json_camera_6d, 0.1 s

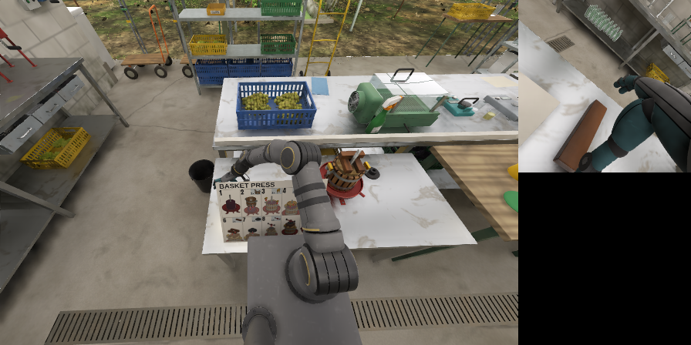R -149 79 864, 0 67 74, -100 2 -1, 81, tips 13 -30 90, 18 109 91, 3 110 92. Base. Camera 808, 0 -58 -82
{"arm": {"position": [-0.149, 0.079, 0.864], "rotation": [0.019, 0.741, -0.672, -1.000, 0.017, -0.010], "gripper": 0.081, "thumb": [0.013, -0.030, 0.090], "index": [0.018, 0.109, 0.091], "middle": [0.003, 0.110, 0.092]}, "base": [0.000, 0.000, 0.000]}

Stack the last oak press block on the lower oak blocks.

{"arm": {"position": [-0.149, 0.098, 0.890], "rotation": [0.018, 0.740, -0.672, -1.000, 0.016, -0.009], "gripper": 0.081, "thumb": [0.013, -0.031, 0.090], "index": [0.018, 0.109, 0.091], "middle": [0.003, 0.110, 0.092]}, "base": [0.000, 0.000, 0.000]}
